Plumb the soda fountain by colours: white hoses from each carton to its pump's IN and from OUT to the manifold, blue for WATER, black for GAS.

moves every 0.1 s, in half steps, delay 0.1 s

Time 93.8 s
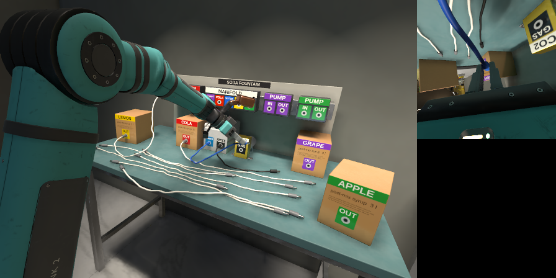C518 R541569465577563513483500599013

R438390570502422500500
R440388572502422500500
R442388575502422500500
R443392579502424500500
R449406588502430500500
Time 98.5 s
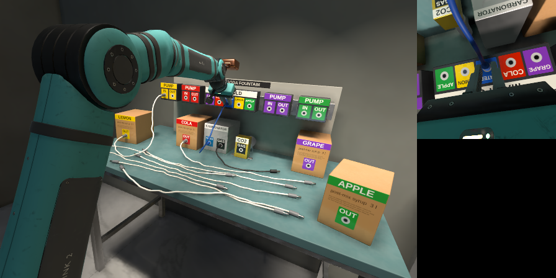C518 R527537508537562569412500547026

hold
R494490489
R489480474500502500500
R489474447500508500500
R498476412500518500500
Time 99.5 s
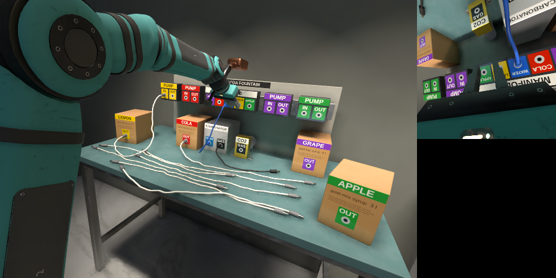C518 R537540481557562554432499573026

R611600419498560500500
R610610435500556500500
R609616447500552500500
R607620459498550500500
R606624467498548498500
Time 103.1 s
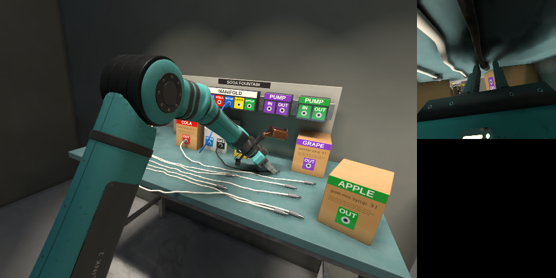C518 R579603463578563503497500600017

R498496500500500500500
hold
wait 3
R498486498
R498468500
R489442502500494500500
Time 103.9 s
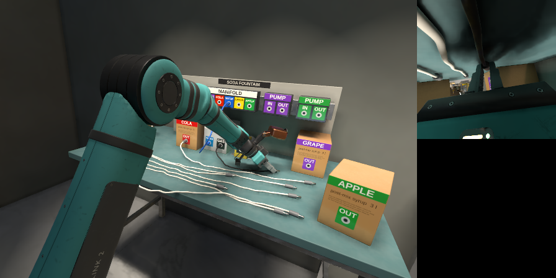C518 R579602463578563503497500600014

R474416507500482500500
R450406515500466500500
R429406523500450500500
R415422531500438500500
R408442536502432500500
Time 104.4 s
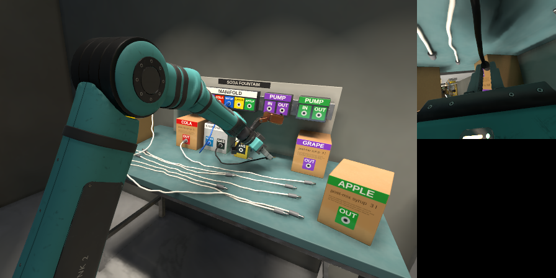C518 R571586466576563518477501597015

R406466536502430500500
R406490538502430500500
R412508537500434500500
R420526536500438502500
R426534535502444502500
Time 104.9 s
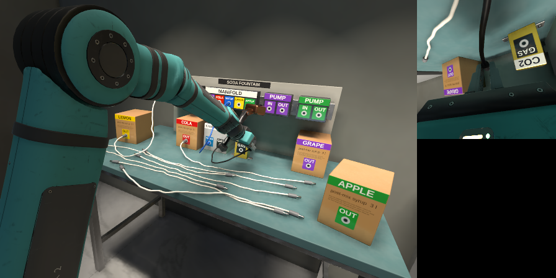C518 R551582474556563553431501572014

R437538543502450500500
R445542555502456500500
R460540562502466500500
R477536559
R490522545502490500500
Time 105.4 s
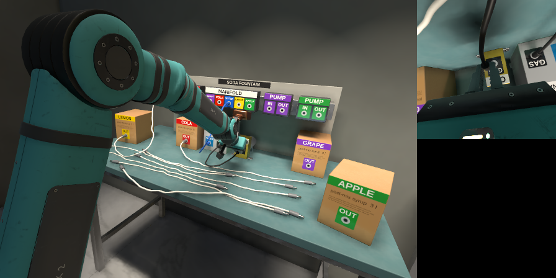C518 R541590485538563568413500549014

R497510526500496500500
hold
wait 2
R498498498
hold
hold
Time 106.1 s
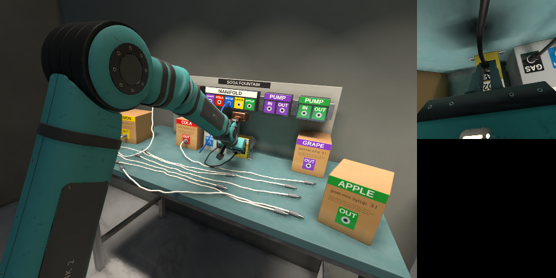C518 R541592489537563568412500548014

R508502514
R517504528
R520506534
R515502527
R511496518
R509496516502500498500
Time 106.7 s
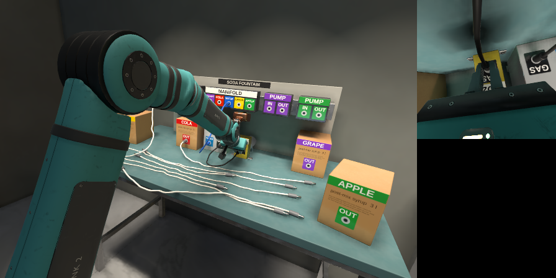C518 R544593494537563568412500548014

R511498520505500497500
R511498526507500497500
R511498526511500504500
R514498525516500513500
R514498525519500518500
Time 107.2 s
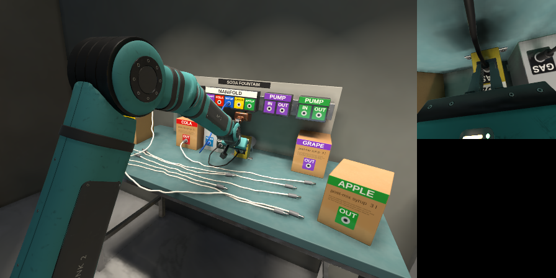C518 R545594497537562569412499548014

R516498525520500522500
R516498525520500524500
R513498527520500522500
R514498525516502515500
R512498525
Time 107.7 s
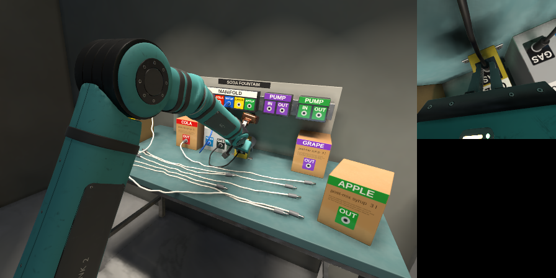C518 R546594497524560577414477545014

hold
R510498524507502497500
hold
hold
hold
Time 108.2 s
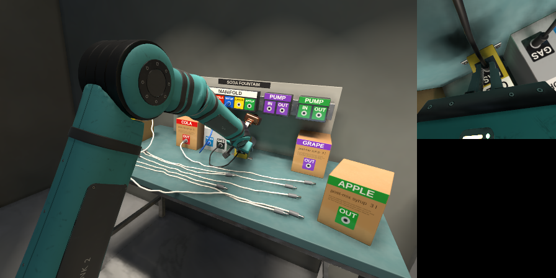C518 R546594498523559577415474545014

R510498522501502486500
R512498525494502477500
R512498525491504470500
R511498526491502470500
R509500526493502470500
R510498524495500473500
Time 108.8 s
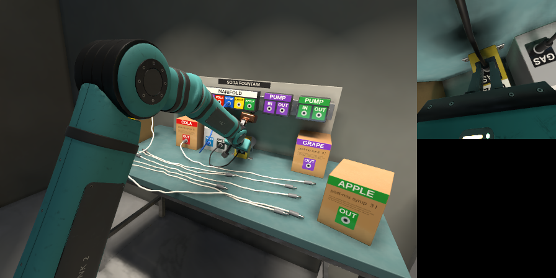C518 R546593498531562572413488547014

R505498517495500481500
R501496506498500491500
R498496498496500497500
R496496491496500499500
R497496493498500500500
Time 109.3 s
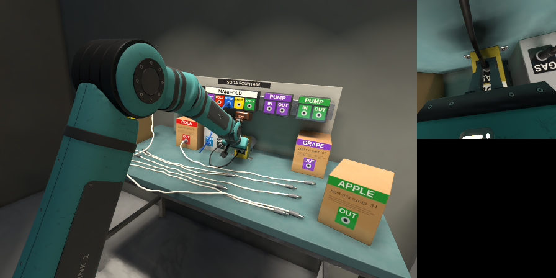C518 R546593498537563568412500548014

R498496498
hold
hold
hold
R498496498
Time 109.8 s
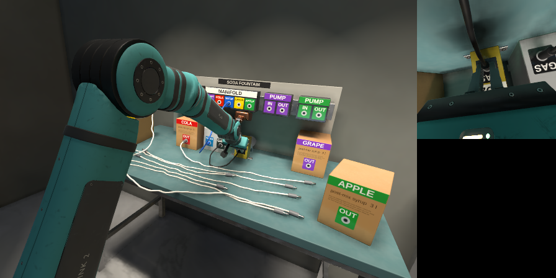C518 R546593498537563568412500548014

R498496498500498500512
hold
hold
R498498500
R494498491
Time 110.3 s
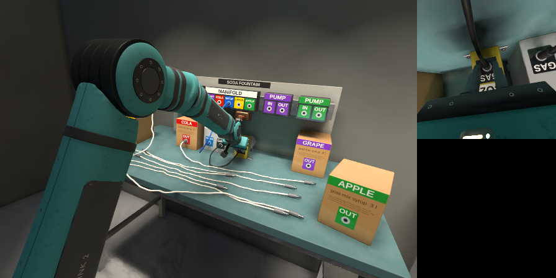C518 R546593498537563568412500547026

R483498472
R476490455500502500500
R473480446
R483462440500510500500
R496448432500518500500
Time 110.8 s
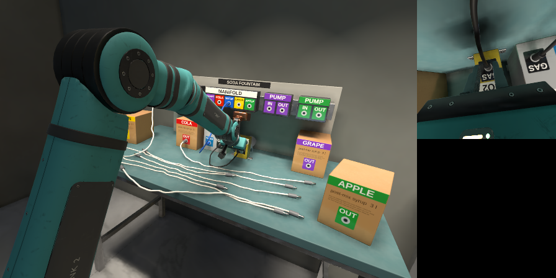C518 R543592491537563568412500548026

R508434424500528500500
R527418418500542500500
R543408410500554500500
R558404407500564498500
R569410403500570498500
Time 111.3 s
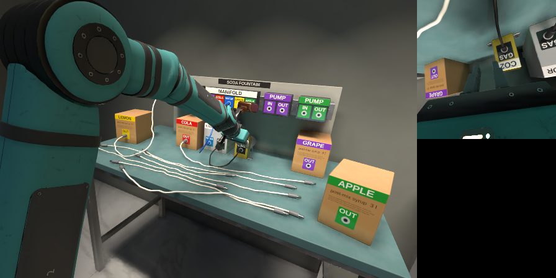C518 R547577475553563556428499569026

R575428402498574498500
R579452401498576498500
R579484403498576498500
R579514403500576498500
R579546403500576500500
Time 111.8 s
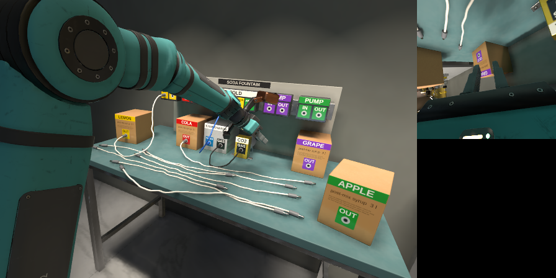C518 R563567454574563522472499596026

R581570403498576500500
R575584410498572500500
R567590421498568500500
R550584438498556500500
R532572459498542500500
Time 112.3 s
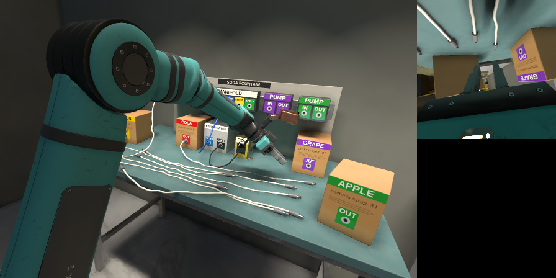C518 R579581436576563483523499597026

R514552480498526500500
R503528492498514500500
hold
R498500498
hold
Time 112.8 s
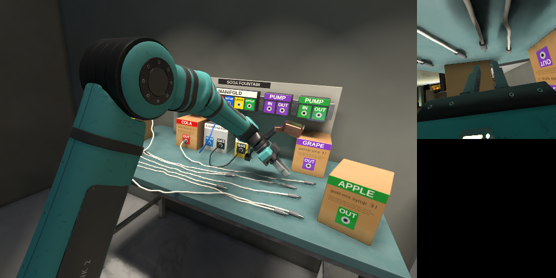C518 R582590432572563471538500593026

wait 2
R498500498
R504510499500502500500
R509524498
R515542497500504500500
R515554497500504500500
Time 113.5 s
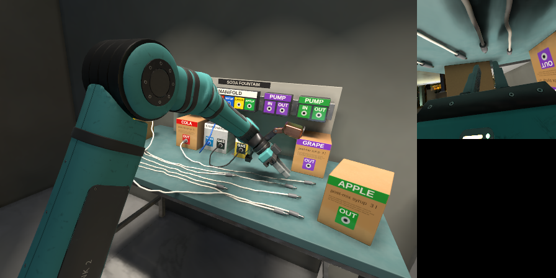C518 R583592432572563470539500592026

R511552496500504500500
R504544499
R500526498
hold
hold
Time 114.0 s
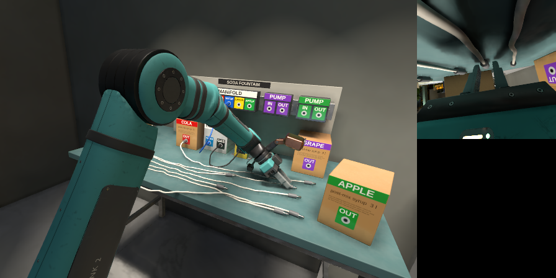C518 R585602432571563468541500591026

hold
R498496500500500500474
hold
hold
hold
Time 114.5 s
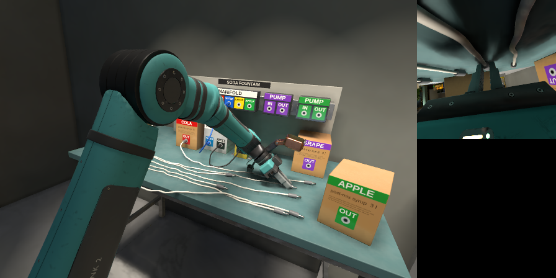C518 R585603432571563468541500591013

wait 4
R498494498
R502480490
R506460479
R513430462500498500500
R516406448500496500500
R518382436500492500500
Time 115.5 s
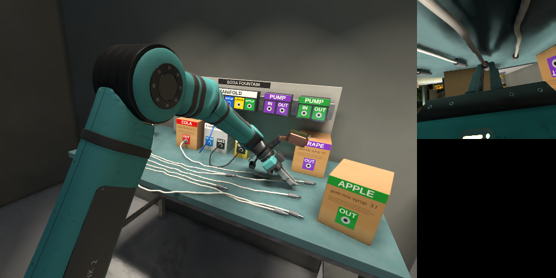C518 R587594427571563469540500592013

R515366430500488500500
R509358428500482498500
R503356429500478498500
R499354431500474498500
R494354432500470500500
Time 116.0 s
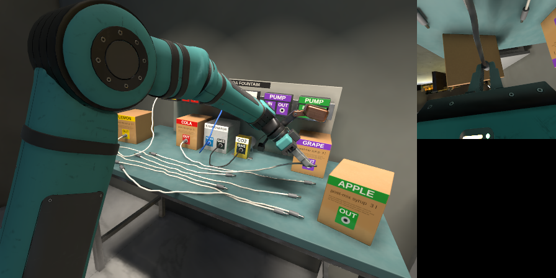C518 R589566412575563478528500596013

R492352435500466500500
R482352444502462500500
R464358475502454498500
R443370514502444498500
R423404565500440498500
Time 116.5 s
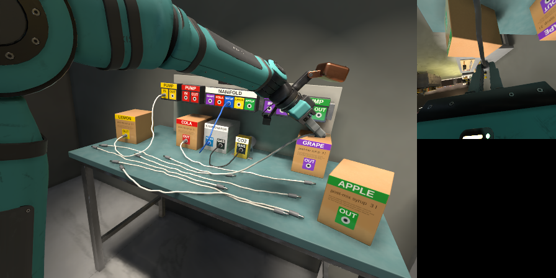C518 R586539403577563498502500600013

R410442603500440498500
R405476631500444500500
R405496643502446500500
R406504645502448500500
R406506645502448500500
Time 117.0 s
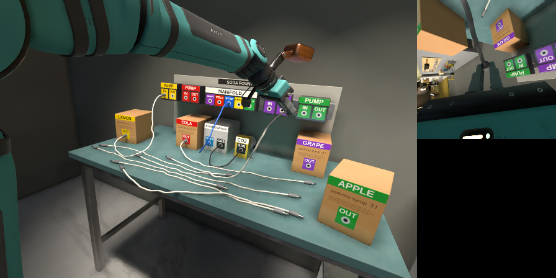C518 R568529426572563529462501593013

R406508645502450500500
R406508647502450502500
R406508647502450502500
R408510648502450502500
R412510649502450500500
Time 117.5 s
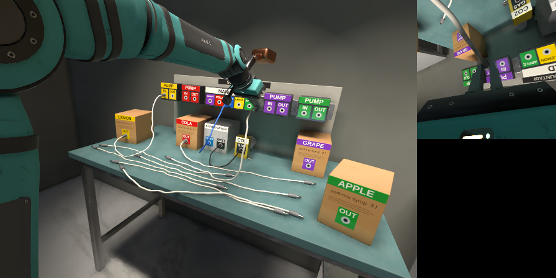C518 R547531459555563554430501571013

R416512647502454500500
R430516640502460500500
R444520628502468502500
R465522603502480502500
R482520576500488500500
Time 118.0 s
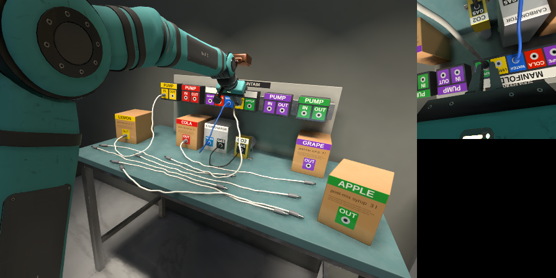C518 R534533485540563567414501551013

R494514544500496500500
hold
hold
R498498500
hold
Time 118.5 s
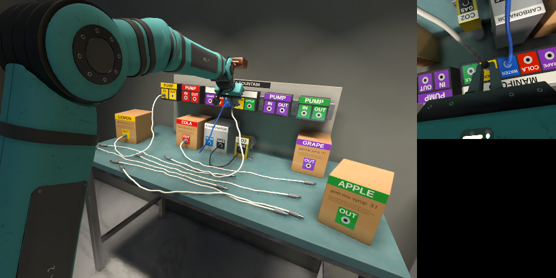C518 R533536493538563568412500548013

hold
hold
hold
hold
R508500514
R515504527
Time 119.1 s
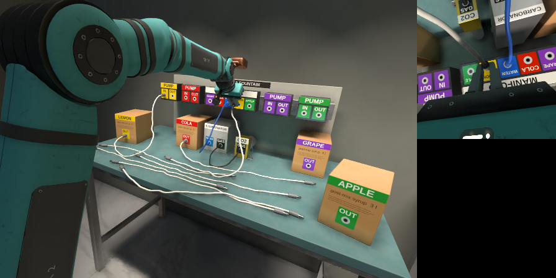C518 R533536494538563568412500548013

R518506534
R515504527
R511498520502500500500
R509496516504500499500
R511500520
